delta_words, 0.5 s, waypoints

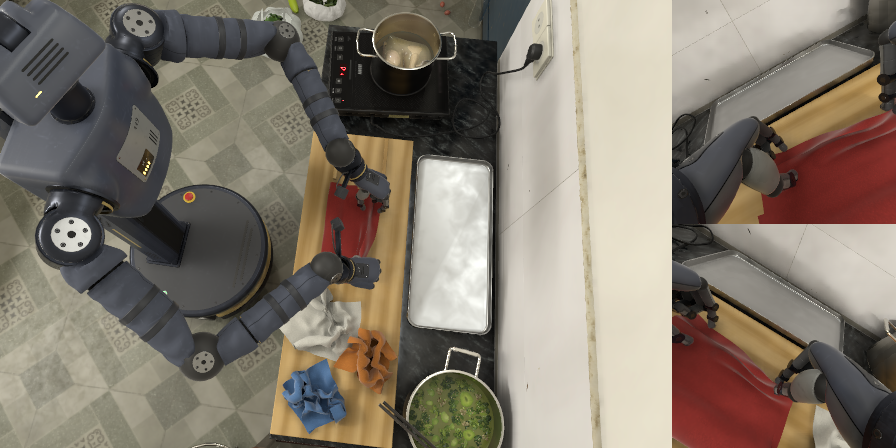R 76 1200 271, -9 97 21, 99 10 -6, 0, tips 14 40 126, 19 52 126, 7 45 63, -10 43 56, -22 42 51. L 111 1222 440, -6 97 -24, -99 -2 16, 18, tips 15 -24 124, 15 -71 126, 6 -44 74, -10 -40 66, -21 -39 60. Base. Camera 2007, 1 95 31, 100 -1 0

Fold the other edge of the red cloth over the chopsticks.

R tipright 1t501516495i500486495m500500500r500500500l500500500 L right 1 down 11 open 1t500500500i500500500m500500499r500500500l500500500 B500500500
